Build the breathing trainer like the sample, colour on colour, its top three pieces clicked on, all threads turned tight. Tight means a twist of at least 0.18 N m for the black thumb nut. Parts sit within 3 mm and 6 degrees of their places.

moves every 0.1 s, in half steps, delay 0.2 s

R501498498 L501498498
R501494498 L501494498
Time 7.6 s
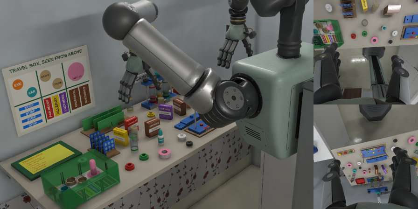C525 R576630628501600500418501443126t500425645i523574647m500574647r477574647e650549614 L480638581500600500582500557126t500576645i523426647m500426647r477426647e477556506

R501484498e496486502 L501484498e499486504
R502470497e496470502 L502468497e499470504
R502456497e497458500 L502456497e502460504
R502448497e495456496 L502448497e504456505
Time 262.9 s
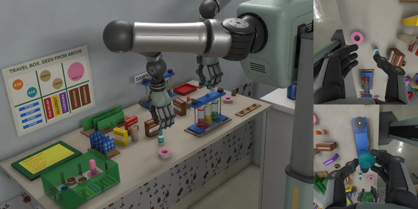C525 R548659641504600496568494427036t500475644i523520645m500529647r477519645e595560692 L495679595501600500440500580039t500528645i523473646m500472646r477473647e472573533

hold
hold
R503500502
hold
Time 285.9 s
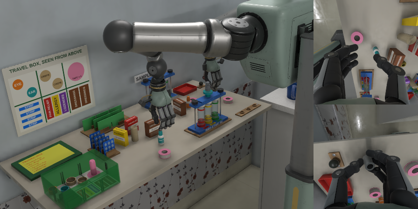C525 R564699739504600495568493427017t500487643i523509644m500521647r477508644e615589706 L495679595500600500440500580039t500528645i523473646m500472646r477473647e472573533

R489430396
R487438389498500499500
R486442391e495466496
R486442391e488466493
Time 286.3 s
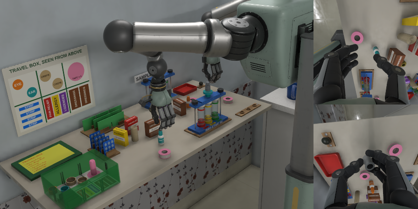C525 R561685720504600496568494427017t500487643i523508644m500521647r477508644e623579709 L495679595500600500440500580039t500528645i523473646m500472646r477473647e472573533

R482440388e477456488
R485442388e472452484
R487440392e470458483
R487442389498500499500e460452476
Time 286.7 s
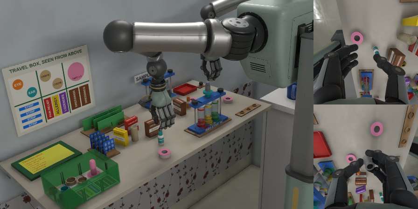C525 R557673696504600496568494427016t500487643i523508644m500521647r477508644e620569707 L495679595500600500440500580039t500528645i523473646m500472646r477473647e472573534

R487440389e454450471
R487442389e454454469
R486444391e451446459
R486448393t500510497i500499500m500481493r500499500e450452456
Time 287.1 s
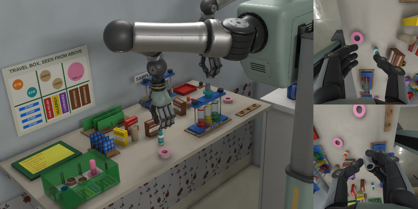C525 R553658669504600495568494427016t500487643i523508644m500521647r477508644e612559701 L495679595500600500440500580039t500528645i523473646m500472646r477473647e472573534

R489460400e451474462
R492474415e456488468
R494484436
R497490460t500512496i500499500r500499500
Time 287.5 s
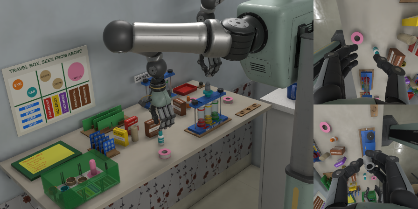C525 R549650649505600495568494427016t500486644i523508644m500521647r477507644e601551693 L495679594500600500440500580039t500528645i523473646m500472646r477473647e472573534

hold
R504498498
Rt500509496m500484495r500501500
Rt500507498i500502501m500485496r500502501
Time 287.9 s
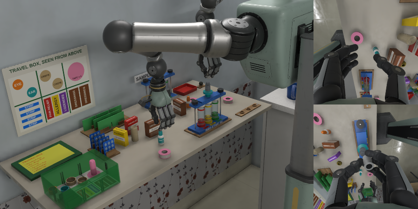C525 R548648642505600495568493427016t500487645i523507644m500521647r477506644e598550690 L495679595500600500440500580039t500528645i523473646m500472646r477473647e472573534

Rt500504498i500503501m500486496r500503501
Rt500503499i500503501m500487496r500503501
Rt500503499i500503501m500488497r500503501
hold
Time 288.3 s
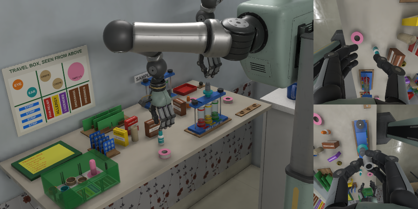C525 R548648642505600495568493427017t500485645i523509644m500520648r477508645e598550691 L495679595500600500440500580039t500528645i523473646m500472646r477473647e472573534

Rt500506498m500487496
R502500501498502499500m500488496
R499502504497502498500m500490496
R499504509495500496500
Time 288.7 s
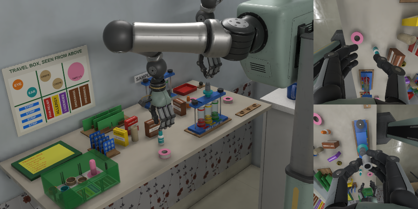C525 R548648642505600495568493427017t500484646i523510645m500519648r477510645e598551691 L495679595500600500440500580039t500528645i523473646m500472646r477473647e472573534

R497504510495500496500t500506498m500490497
R496502509495500496500m500489496
R499504504
R502508501
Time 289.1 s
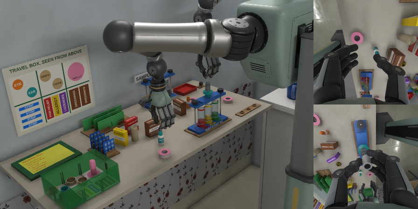C525 R547649644507599491567488426017t500484646i523511645m500519647r477510645e598552691 L495679595500600500440500580039t500528645i523473646m500472646r477473647e472573534

R504510501t500507497
R504510501
R504510498
R503510500t500508497m500488496r500499500
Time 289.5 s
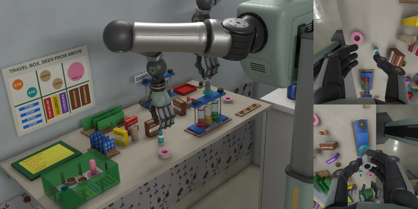C525 R547651644508599490567487427017t500484646i523511645m500519647r477510645e598554692 L495679595500600500440500580039t500528645i523473646m500472646r477473647e472573534

R503508500t500509497i500499500m500487496
Rt500510496r500498499
R504502498
R503504500t500509497
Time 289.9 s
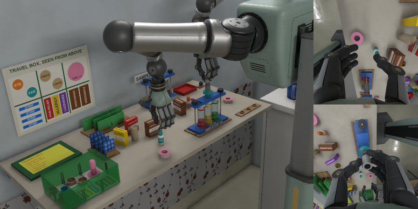C525 R547654644508599490567487427017t500484645i523510645m500519647r477510645e597555692 L495679595500600500440500580039t500528645i523473646m500472646r477473647e472573534

R504506501t500508497
R504506501
R503508500m500488496r500501500
R503508500
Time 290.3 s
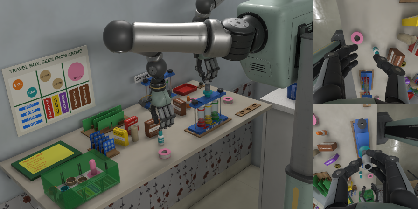C525 R547654644508599490567488427017t500485645i523510645m500519647r477509645e597555692 L495679595500600500440500580039t500528645i523473646m500472646r477473647e472573534

R503508500
R504510501t500508497m500486495
R504508501t500509497i500499500m500485495r500499500
R503498500t500511496i500498499m500484495r500498500
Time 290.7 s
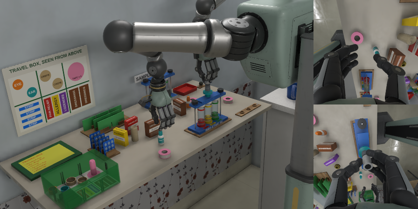C525 R547656644508599490567488427017t500485645i523510645m500520647r477509645e597556692 L495679595500600500440500580039t500528645i523473646m500472646r477473647e472573534

Rm500483495
Ri500498499
hold
hold
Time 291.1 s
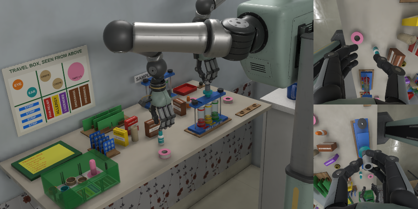C525 R547655644508599490567487427016t500486645i523508644m500520647r477508645e597556692 L495679595500600500440500580039t500528645i523473646m500472646r477473647e472573534

hold
Rt500509496m500485495
R504502501t500507497m500488496
R504500501t500503499m500495499
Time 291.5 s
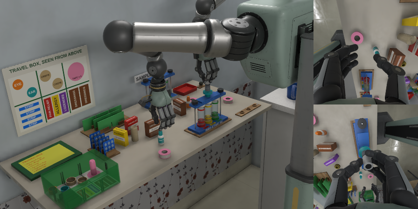C525 R547655644508599490567488427017t500486645i523507644m500520647r477508645e597556692 L495679595500600500440500580039t500528645i523473646m500472646r477473647e472573534

Rt500499500m500500501
Ri500501500m500501500r500501500
Rt500499500i500502500r500502500
Rt500499500m500500499
Rt500497500i500504500m500502499r500504500
Rt500492500i500509501m500506499r500509501
Rt500488500i500513502m500509499r500513502
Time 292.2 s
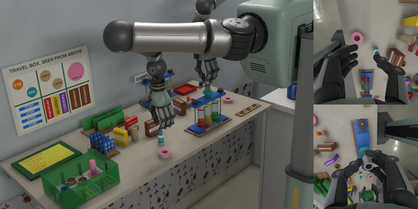C525 R547655644508599490567488427021t500484645i523509644m500522648r477509645e597556692 L495679595500600500440500580039t500528645i523473646m500472646r477473647e472573534

Rt500488500i500515502m500509500r500516502
Rt500488500i500515502m500509500r500515501
Rt500488500i500515501m500510500r500514500
Rt500488500i500514500m500511500r500513500
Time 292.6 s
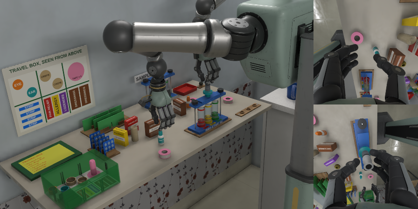C525 R547655644508599490567488427040t500473645i523523646m500531647r477523646e597556692 L495679595500600500440500580039t500528645i523473646m500472646r477473647e472573534

Ri500510500m500507500r500510500
Rm500503500r500506500
Rm500499500
hold
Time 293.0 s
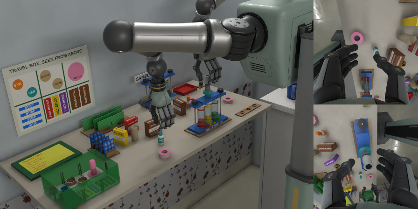C525 R547655644508599490567488427062t500461645i523537647m500541647r477537647e597556692 L495679595500600500440500580039t500528645i523473646m500472646r477473647e472573534

Rm500498500
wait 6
R503500500
R504510498504500505500
R508520496509500509500
R509528494513500509500
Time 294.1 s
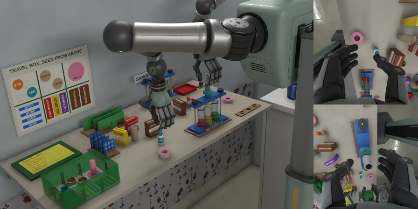C525 R547656644507599491567488427062t500460645i523539647m500539647r477539646e597556692 L495679595500600500440500580039t500528645i523473646m500472646r477473647e472573534

R506534495513500509500
R505538496508500506500
R506540499
R504538501500500503500
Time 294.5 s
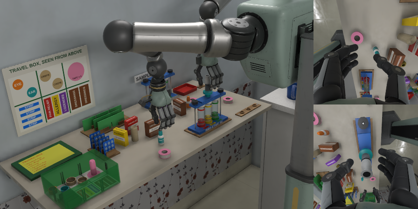C525 R547663643501600499567499426062t500460645i523539647m500539647r477539646e593560691 L495679595500600500440500580039t500528645i523473646m500472646r477473647e472573534

R503532502
R503524500
R503516500
R503508500
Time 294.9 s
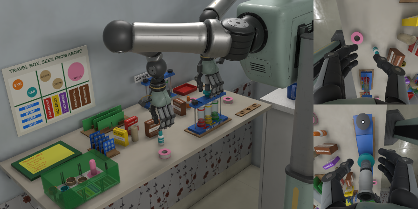C525 R548671643500600500567500426062t500460645i523539647m500539647r477539646e592565691 L495679595500600500440500580039t500528645i523473646m500472646r477473647e472573534

hold
hold
hold
hold
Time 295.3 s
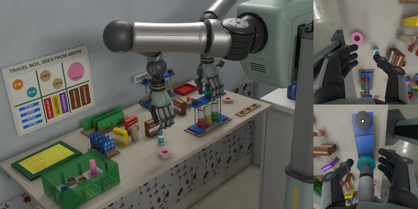C525 R548673643500600500567500426062t500460645i523539647m500539647r477539646e591566691 L495679595500600500440500580039t500528645i523473646m500472646r477473647e472573534

hold
R504498501
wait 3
R503504500
R503510500
R503512500
R503512500
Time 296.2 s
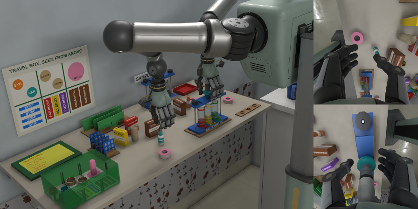C525 R548674643500600500568500426062t500460645i523539647m500539647r477539646e591566691 L495679595500600500440500580039t500528645i523473646m500472646r477473647e472573534

R504516501
R504522501
R504524501
R504522501
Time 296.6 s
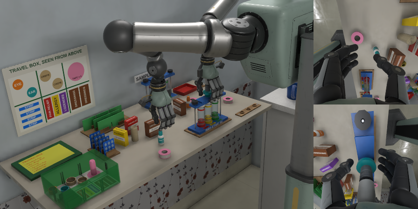C525 R548676643499600500567500426062t500460645i523539647m500539647r477539646e591568692 L495679595500600500440500580039t500528645i523473646m500472646r477473647e472573534

R504524501
R506528499
R504528501500500497500
R504530501
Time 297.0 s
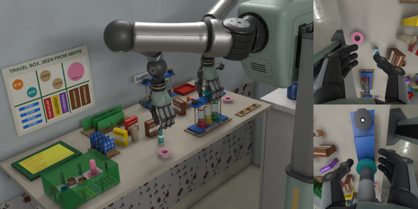C525 R547676643498600500568501426062t500460645i523539647m500539647r477539646e591568692 L495678594500600500440500580039t500528645i523473646m500472646r477473647e472573534

R504532501
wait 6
R504518501
R504500501
R504472501
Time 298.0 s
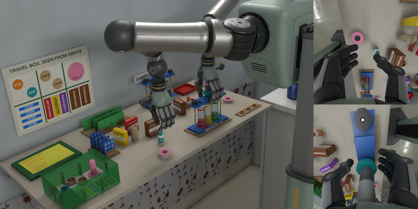C525 R547676643499600500568501426062t500460645i523539647m500539647r477539646e591568692 L495679595500600500440500580039t500528645i523473646m500472646r477473647e472574534

R506442499
R507412498
R514404501
R540432519e549456518
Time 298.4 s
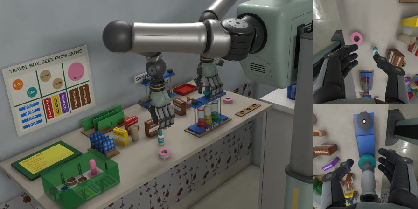C525 R547667644500600500567500426062t500460645i523539647m500539647r477539646e594561692 L494679595500600500440500580039t500528645i523473646m500472646r477473647e472573534

R568476542e569478535
R583510556
R586532558
R582552554
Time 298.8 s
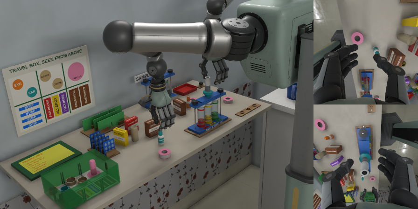C525 R558656649500600500567500426062t500460645i523539647m500539647r477539646e609555699 L495678594500600500440500580039t500528645i523473646m500472646r477473647e472573534

R573564546
R560570534e546546526
R547570527e533544519
R536558521
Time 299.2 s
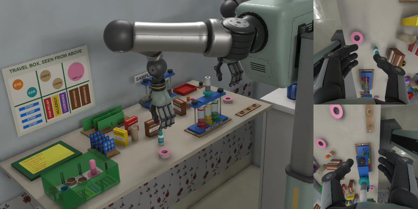C525 R574668660500600499567500426062t500460645i523539647m500539647r477539646e623565707 L495678595500600500440500580039t500528645i523473646m500472646r477473647e472573533

R525540516
R514520508
hold
hold
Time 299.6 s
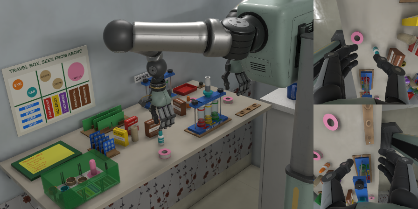C525 R581679665500600499568500426062t500460645i523539647m500539647r477539646e628571709 L495679595500600500440500580039t500528645i523473646m500472646r477473647e472573534

hold
R501500498
hold
R501502498
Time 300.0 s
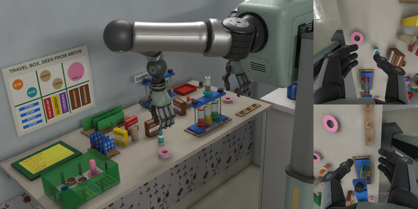C525 R581679665500600500568500426062t500460645i523539647m500539647r477539646e627571709 L495679595500600500440500580039t500528645i523473646m500472646r477473647e472573534

hold
hold
hold
hold
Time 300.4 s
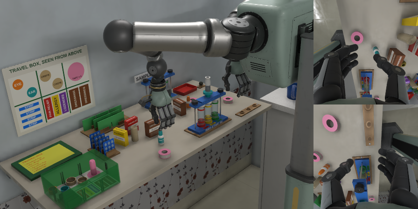C525 R581680664500600500568500426062t500460645i523539647m500539647r477539646e627571709 L495679595500600500440500580039t500528645i523473646m500472646r477473647e472573534

hold
hold
hold
hold
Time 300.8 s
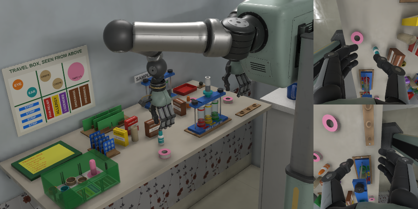C525 R581680664500600500568500426062t500460645i523539647m500539647r477539646e627571709 L495679595500600500440500580039t500528645i523473646m500472646r477473647e472573534

hold
hold
hold
hold
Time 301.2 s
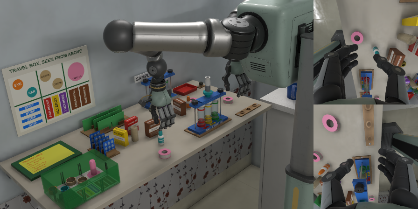C525 R581680664500600500568500426062t500460645i523539647m500539647r477539646e627571709 L495679595500600500440500580039t500528645i523473646m500472646r477473647e472573534

done
